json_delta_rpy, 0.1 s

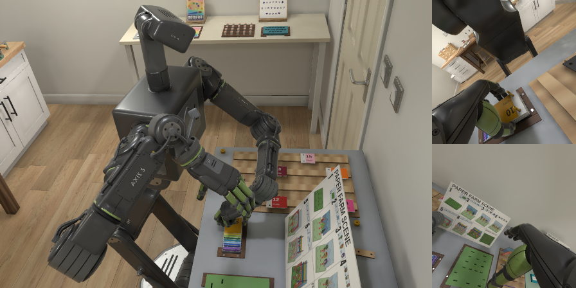R 302 -308 420, 0 0 -100, 100 0 0, 96, tips 15 -12 123, 21 106 124, 4 106 125, -13 107 122, -28 104 102. L 237 -62 35, -1 3 -100, 98 18 -1, 55, tips 15 -12 124, 24 -82 126, 6 -81 126, -10 -41 59, -22 -40 54. Base. Camera 506 -874 1069, -27 73 -63, 95 30 -7

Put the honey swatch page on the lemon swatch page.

{"left": {"position": {"x": -0.1, "y": -0.1, "z": -0.3}, "grip": 0.42, "thumb": {"thumb_x": -0.4, "thumb_y": 2.4, "thumb_z": 0.3}, "middle": {"middle_x": 0.1, "middle_y": -1.4, "middle_z": 0.8}}}
